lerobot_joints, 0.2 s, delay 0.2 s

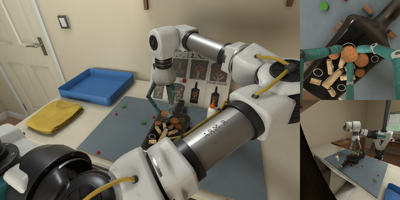R joints 121 40 -98 99 -74 92 -50, 532 -106 122, 1 1 -100, 32 -95 0, 32, tips 0 -23 199, 18 11 199, -20 12 199. Torso joints 213. Camera 4 -362 576, 71 43 -55, 48 -87 -7
{"j1.pos": 121.4, "j2.pos": 40.0, "j3.pos": -98.0, "j4.pos": 99.3, "j5.pos": -74.0, "j6.pos": 92.4, "j7.pos": -50.0, "grip.pos": 18, "thumb_x.pos": 0.0, "thumb_y.pos": -22.8, "thumb_z.pos": 199.2, "index_x.pos": 18.1, "index_y.pos": 10.7, "index_z.pos": 198.9, "middle_x.pos": -19.8, "middle_y.pos": 11.7, "middle_z.pos": 198.9, "t1.pos": 213.3}

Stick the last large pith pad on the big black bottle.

{"j1.pos": 121.0, "j2.pos": 40.2, "j3.pos": -98.2, "j4.pos": 99.6, "j5.pos": -73.8, "j6.pos": 92.6, "j7.pos": -49.9, "grip.pos": 10, "thumb_x.pos": 0.0, "thumb_y.pos": -17.3, "thumb_z.pos": 197.6, "index_x.pos": 11.4, "index_y.pos": 6.7, "index_z.pos": 197.0, "middle_x.pos": -13.2, "middle_y.pos": 7.6, "middle_z.pos": 197.0, "t1.pos": 213.3}
